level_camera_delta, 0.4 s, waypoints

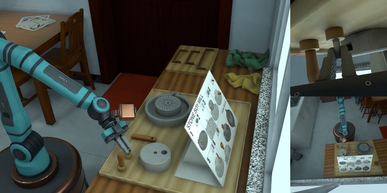R -136 930 987, 55 58 -60, 74 0 67, 10. Camera 1759, -4 56 83, 100 7 0

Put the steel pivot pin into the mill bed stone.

R505454508499499499490
